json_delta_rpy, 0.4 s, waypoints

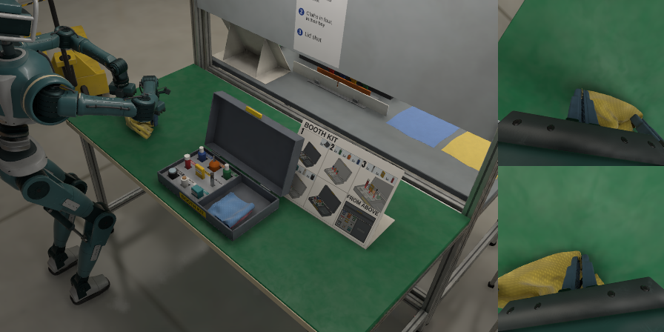R 492 -127 813, -1 3 -100, 26 -96 -3, 7. L 445 27 843, 0 1 -100, 58 -81 -1, 2. Base. Camera -415 -1730 2094, 52 56 -65, 74 -68 1

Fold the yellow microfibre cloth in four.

{"right": {"position": {"x": -0.8, "y": 2.1, "z": -2.0}, "rotation": {"roll": 0.0, "pitch": 0.0, "yaw": 0.1}, "grip": 0.03}, "left": {"position": {"x": 0.2, "y": 0.1, "z": -0.2}, "grip": 0.03}, "base": {"forward": 0.0, "left": 0.1, "turn_left": 0.0}}
